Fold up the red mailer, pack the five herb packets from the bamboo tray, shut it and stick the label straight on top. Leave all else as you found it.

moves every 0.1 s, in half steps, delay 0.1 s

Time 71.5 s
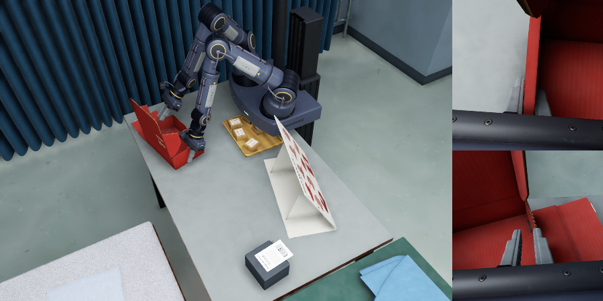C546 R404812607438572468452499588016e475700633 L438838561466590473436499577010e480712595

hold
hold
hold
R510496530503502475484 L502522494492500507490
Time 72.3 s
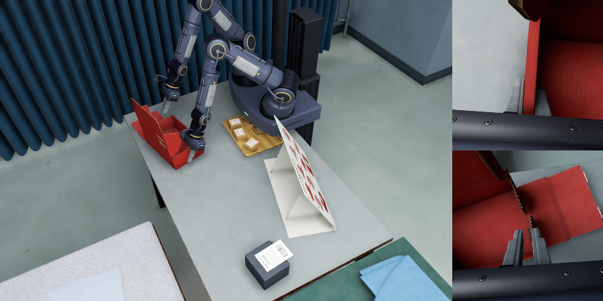C546 R409810622469591473456512589000e460691667 L438837561466589472436500577009e480712596

R533528607498494459500e442522636 L567502507495518504500
R538548613495492464500e448536621 L586502511498522503500
R537552617495492464500 L590504512498522503500
R535552618495492464500 L589504514498522503500
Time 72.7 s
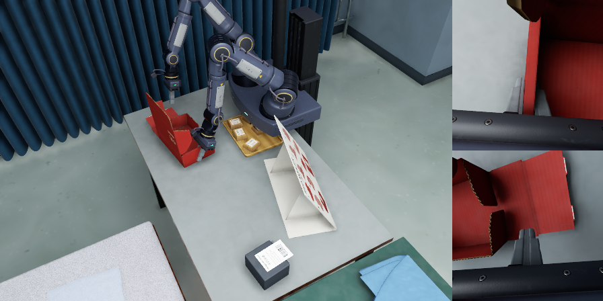C546 R417818645497595469457526586000e451697694 L454837562461589476447500585009e485707581

R533554609495492466500 L584504515498522503500
R529566579499494477500 L557504510498516503500
R523576537506498489500
R512568507507500498500 L506512499
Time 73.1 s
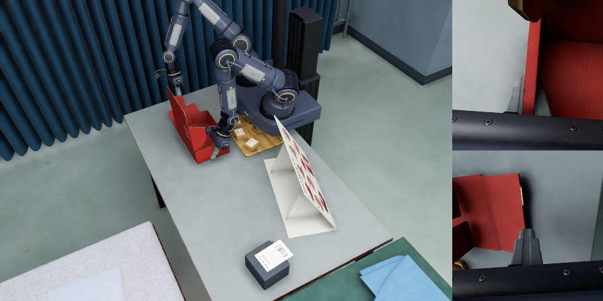C546 R423830661514594467459535584000e446705705 L465837564459589480456500590009e487706573

R508548496506500502500 L501520498
R505526496
L501516498
hold
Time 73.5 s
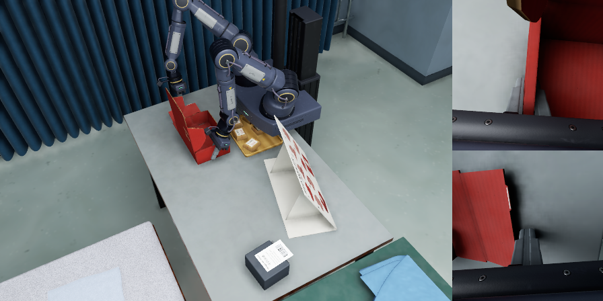C546 R424839661514595471459533585000e439712702 L465837564461590481456500590009e487706573

L502516497496500509500
hold
hold
R502504494520500510500
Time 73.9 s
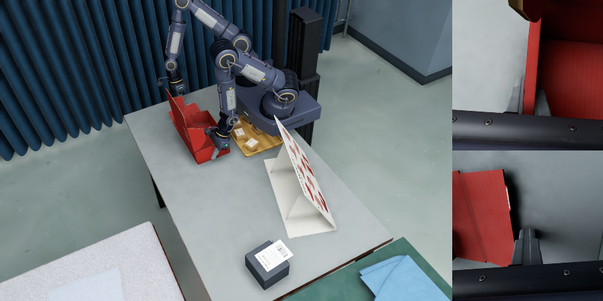C546 R424839661514595471459532585000e439712702 L465837564461590481456500590009e488706573

R503504490534500518500e505470389
R506500482517500510500e504484438
R509498484492500497500e495510521
R508496489468500483500e490534594 L501516498
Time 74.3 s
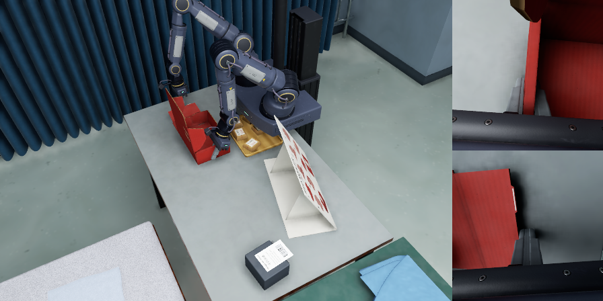C546 R425839658509598481458521588000e439709691 L465837564461590481456499590009e487706573

R508492486453500475500
R511488481449500475500
R516486475451500476500
R521486468461500481500
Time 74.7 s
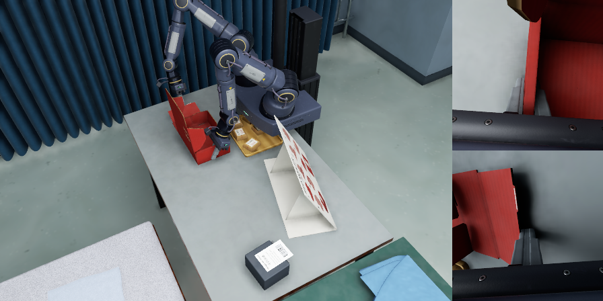C546 R426837656524583450464556575000e438722717 L465837564461590481456500590009e488706573

R523486465469500485520
R521482468474500488500
R520480470477500488540
R522474467477500491540
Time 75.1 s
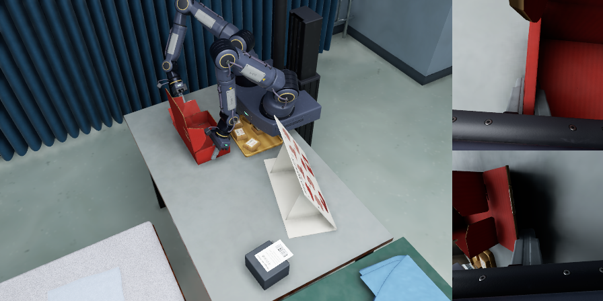C546 R429834650531568434470573562010e439730725 L465837564461590481456500590009e488706573

R525468459476502489540
R523466462474508491540
R521464465474510495527
R523466462477514501500
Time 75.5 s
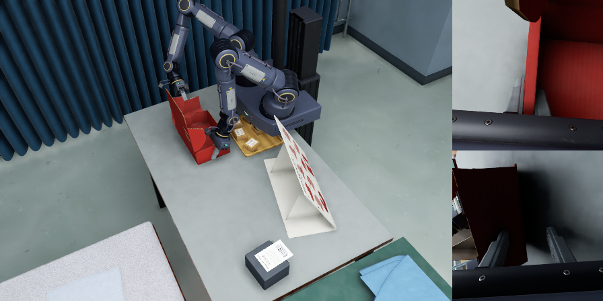C546 R433826642531553421477585548066e441735731 L465837564461590481456500590009e488706573

R526466455483518502500
R528472449490514503500
R532478444498508503500
R536478435506502505500
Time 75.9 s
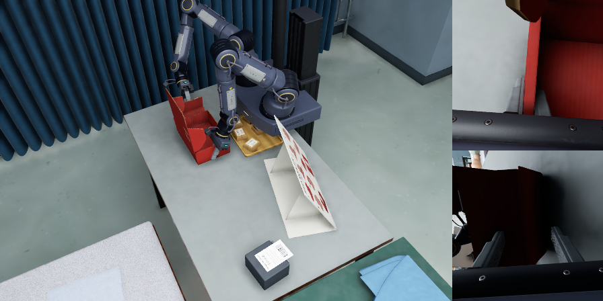C546 R438821632522547414479588543066e442738735 L465837564461590481456500590009e488706573

R538478429514500508500
R534482438522500511500
R527492453526500515500
R519500467533504522500
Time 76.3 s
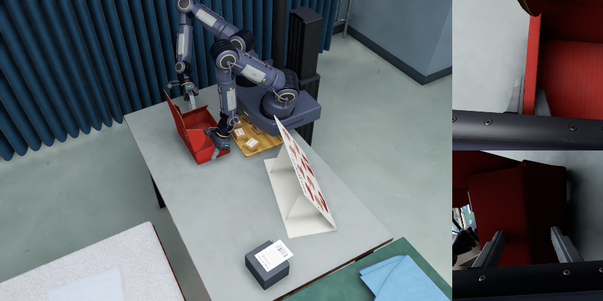C546 R443817620519557420475581553066e438732726 L465837564461590482456499590009e488706572

R513508480537508527500
R504516485538510533500
R496520485537510535500
R494528485531510535500
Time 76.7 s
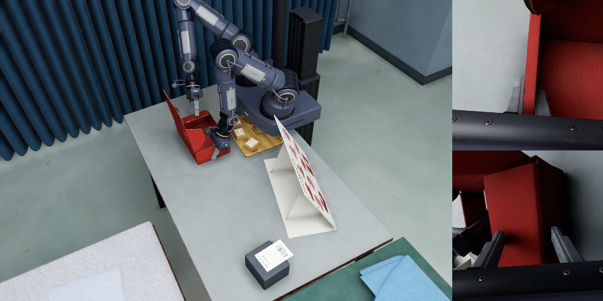C546 R445819617501578438464558573066e438715706 L465837564461590481455500589009e488706573

R492534487528510533500
R494540491523510532500e488512399
R494538491519506529500
R496526495511504518500
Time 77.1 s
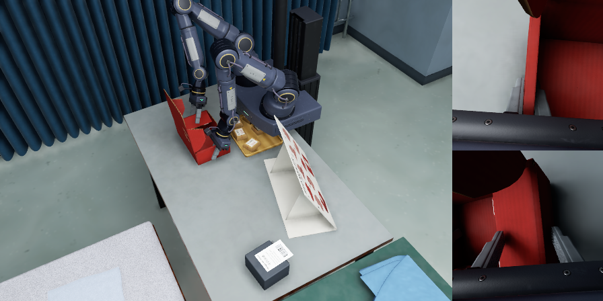C546 R444826615478586455459534585066e438709682 L466837564461590481455500589009e487706573

hold
hold
hold
R501502498500500500490
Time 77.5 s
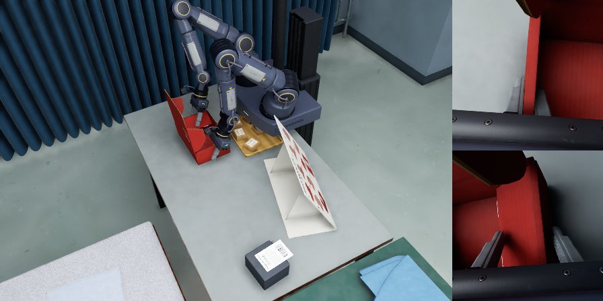C546 R443828614473587458458529586067e437712675 L466837564461590481455500589009e487706573

R501502498500500500490
R501500498500500500490
R504498495498498499490
R505498494498498499490
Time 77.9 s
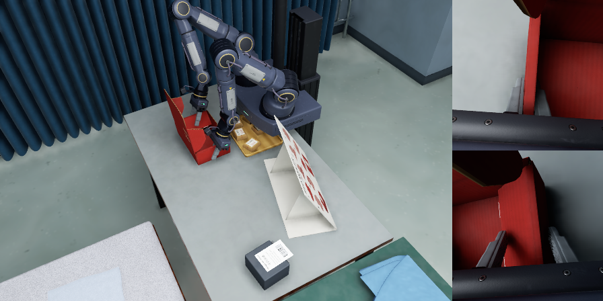C546 R443828615473587459459528587058e437712675 L466837564461590480455500589009e487706573

R505500494498500499490
R508498489498498499490
R508498489497498498490
R511498486496498499490
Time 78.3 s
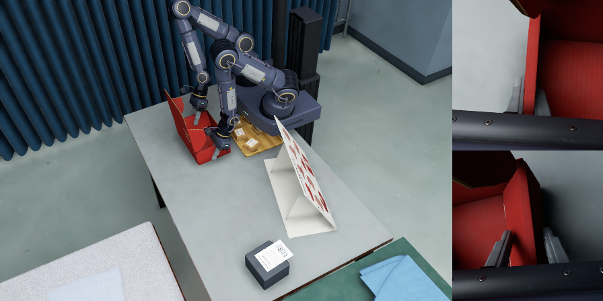C546 R442828616472587460459527587043e437711675 L466837564461590481455500589009e488706572

R511500486494498498490
R515498484495496496490
R513498482495496496490
R514496481495496496490
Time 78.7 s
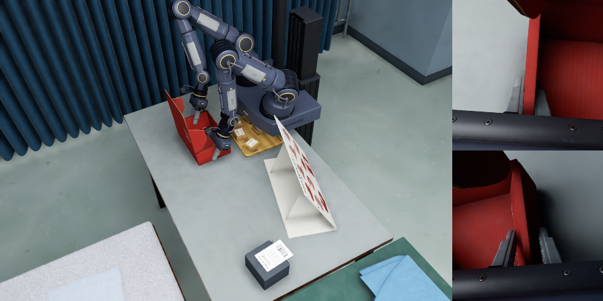C546 R442829616471587461459526588031e437711675 L466837563461590481455500589009e488706571

R514498481494496495490
R517496478494496495490
R517496478494496495490
R516498475492494497490
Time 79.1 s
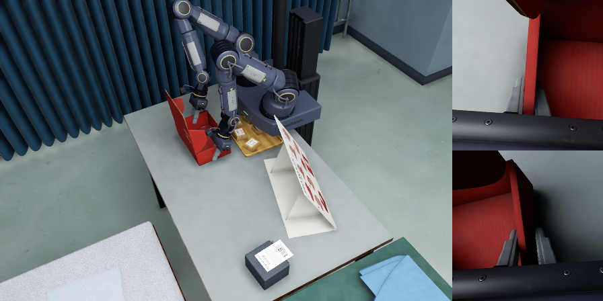C546 R441829617470588462460525588022e438710674 L467837563461590481455499589009e488706571

R513512475499496504490
R508526476509498514490
R504534481523498519500
R502544487530498517500
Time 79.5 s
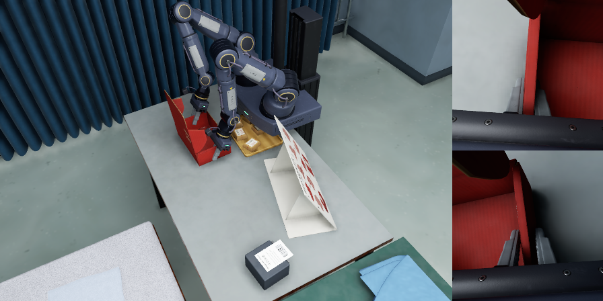C546 R441830617460587472458510590021e440711662 L467837563462590479454501589009e487707573

R501498498489500492500e484506538 L501500498500500500500
R498500499495502496490
R495502496505502506491
R505502494506500505491
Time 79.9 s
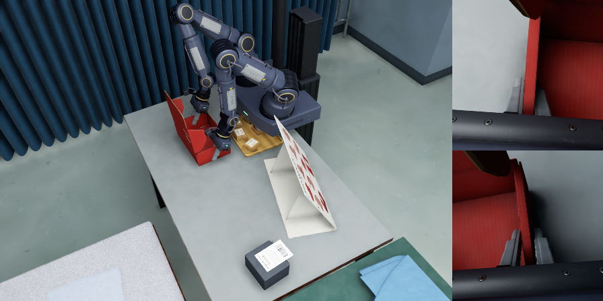C546 R440830617459587475458506590017e441710663 L466837562463590479453501589009e488706572

R504502498500500500492
R506498495490500490540
R515490484470498473540
R516486482465496469490
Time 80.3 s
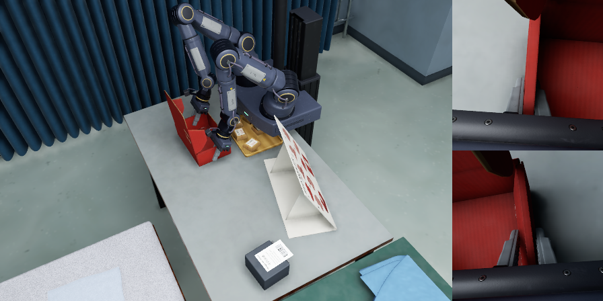C546 R441830615463588470458513590029e441710661 L467837562463591480454501589009e488706573

R509490492479496482490
R504496498492498494490
R504498495498498499460
R505498494500500500490
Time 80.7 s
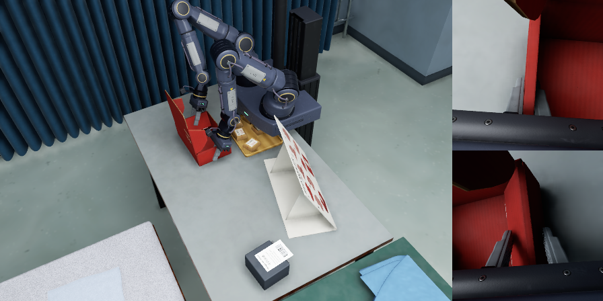C546 R443828614473587458459529586042e437711675 L467837562462590480454500589009e488706572

R505500496500500500490
R508498493498498499490
R511496486496496499490
R504504491499498504470
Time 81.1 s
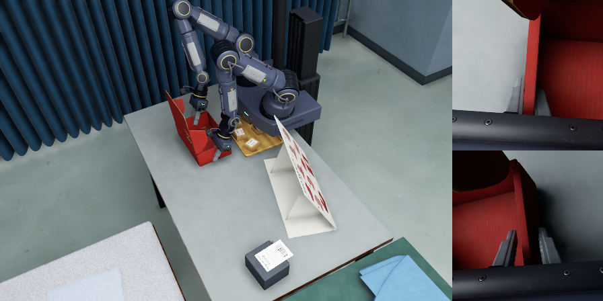C546 R442828615472587459459528587034e437711674 L467837562462590480454500589009e488706571

R502520494509500514500
R501532496522502521500
R502540494530498520500e517522393
R501548498529498514500e513532408
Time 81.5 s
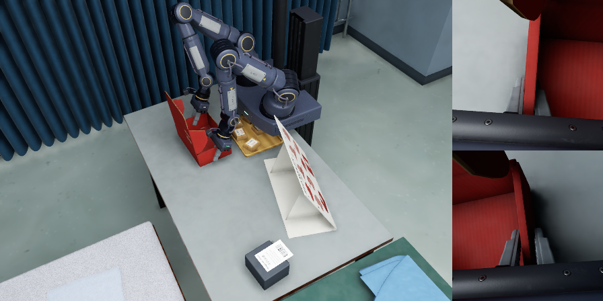C546 R441830616461587470457511590018e439711665 L468837562463591479453501588009e488706572

R498500499498500499500e498500503 L501500498500500500500
R500500500492500494500e491502523
R497500498e495504504 L500500500
Re500502493
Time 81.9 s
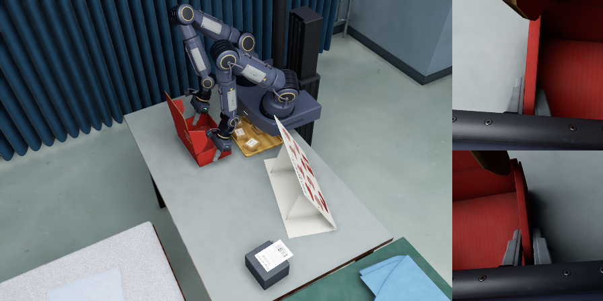C546 R441830616459587473456507589013e442710659 L467837561463591480453501588009e488706571

hold
R503500500500502500513 L500502503
L500506503
R500504497503500500500 L500510503
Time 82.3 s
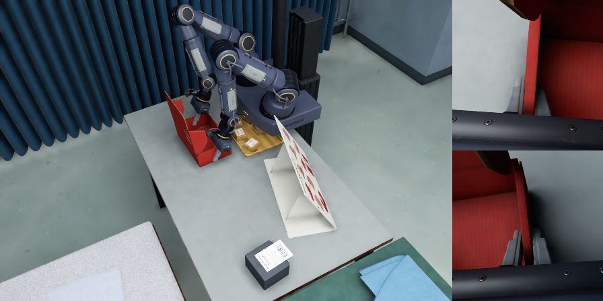C546 R441830616459587473456506590015e441710659 L467837561463591480453501588009e488706571

R496512495509496502500
R495518494513496502500
R498522496
R501518498
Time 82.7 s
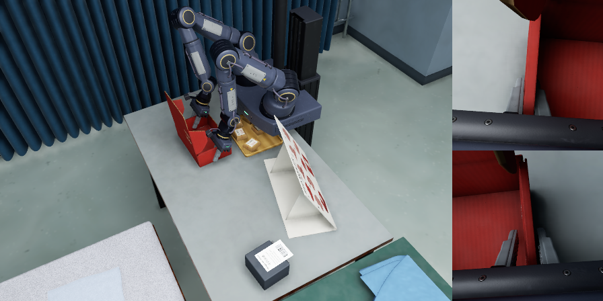C546 R440834614459588478454500589026e442712654 L467837561463591480453501588009e488706572

R500512503
R500506503
R500502503
hold
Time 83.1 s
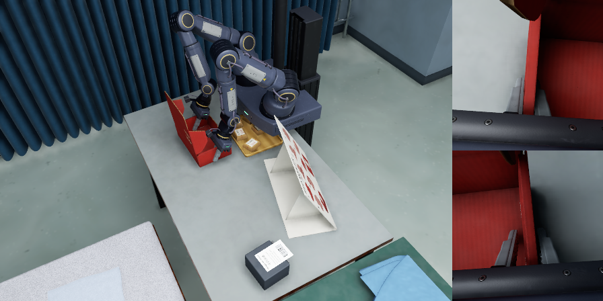C546 R440836615459589478454500589026e441714653 L467837561463591480453501588009e488706572

R499498502500500500474
hold
hold
R502500501
hold
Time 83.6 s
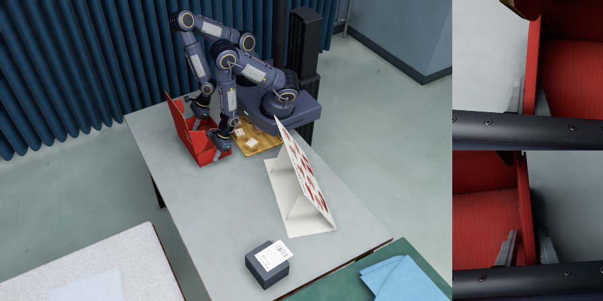C546 R440836615459589478454500589017e441714654 L467837561464591480453501588009e488706571

hold
R504500495499500502500
hold
hold
hold
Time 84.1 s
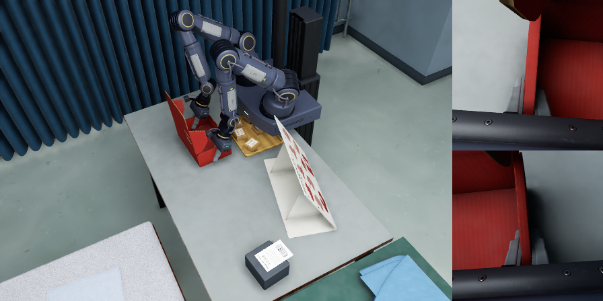C546 R440836616459589478453500588009e441713654 L468837561464591480453501588009e488706571

R504504495499500502508 L500510503499500502508
R502510497
R502520497 L500516503
R502528497 L500522503
R502536497 L500528503
R504544495 L500532503499500502500
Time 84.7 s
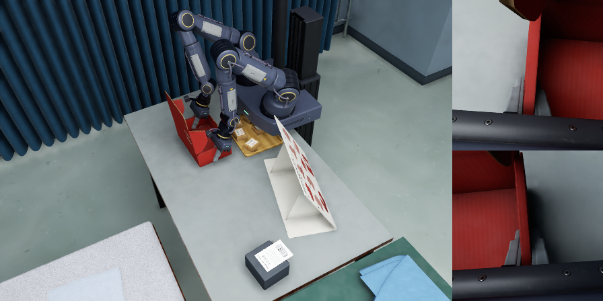C546 R440836616458588478453500588009e441714653 L468837561464591480453501588010e487706571

R498498499500500500500 L498500499500500500500
R498498499
R497492498498500503508
hold
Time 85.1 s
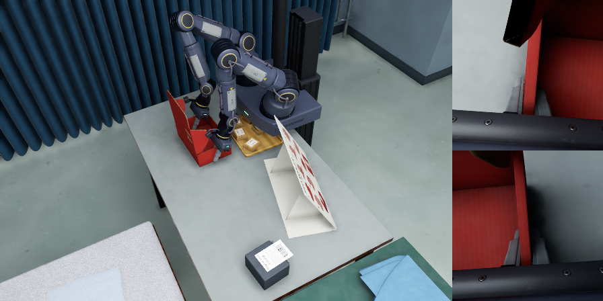C546 R440836615460589478453500588010e441713654 L467838561466592481453500588010e489705571

hold
R503500500499502502490 L500502500498500503513
R503506500 L504498501499500502500
L517482510501500498500
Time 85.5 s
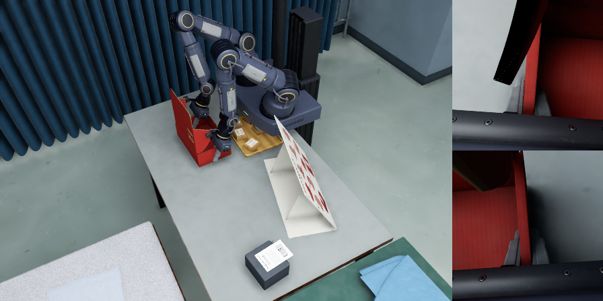C546 R439836615459588478453500588010e441714653 L468837561465592481453501588009e488705571

R502506501 L530456517505504494540
L533418519514520488540
L531396508523538482500
L530404490526552485500
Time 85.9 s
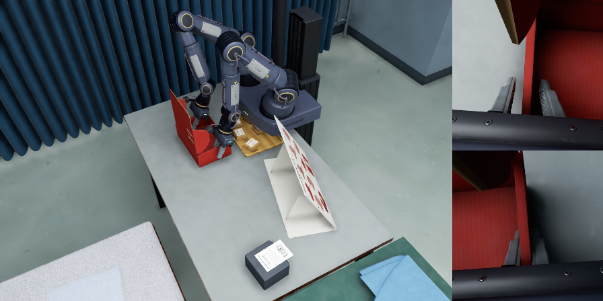C546 R440837615460589478453500588009e441714653 L473826564470595490461497592048e508690569

L528432469523560492500e638474411
L526452455520564500500e608500415
L526458452521566505500e585510429
L522464454522564511500
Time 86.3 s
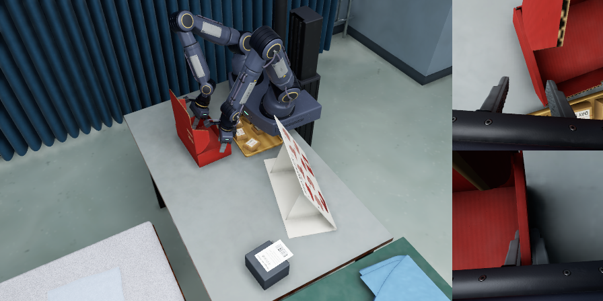C546 R440837615460589479453500588009e441714653 L478812557477596517503483599052e532688552

L513468455522560517500
L498472459521554528500
L487476463523548539500
L475480469523538547500
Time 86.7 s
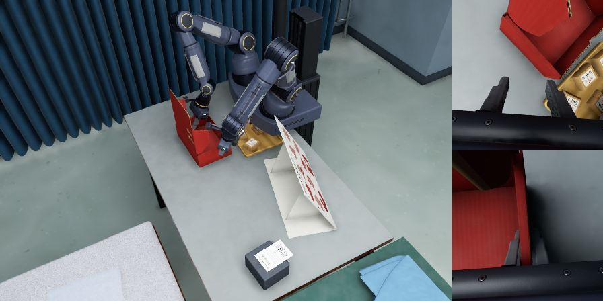C546 R440837615460589479453500588009e441714653 L480806548477589540542472587052e538692544

L467482473524532552500
L463484475524530555500
L464484478524528555500
L462482484526528556500
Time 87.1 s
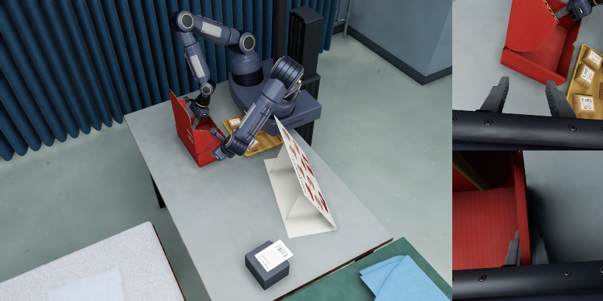C546 R440837615460589479453500588009e441714653 L474802542461568562571479567052e541703530

L460482493524526555500
L455486521519520541500
L450492550513514527500
L457494558505508514500
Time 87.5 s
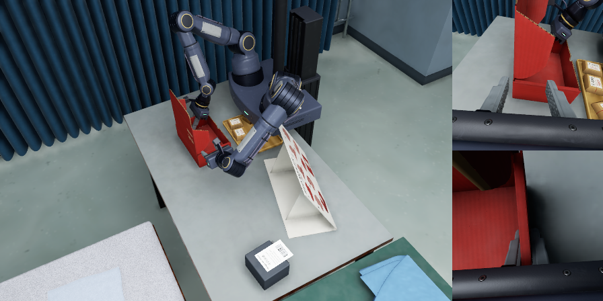C546 R440837615459589479453500588009e441714653 L465799541455539580587497550052e541720518

L471498549
L475498547
L475500551500498500500
L474500553
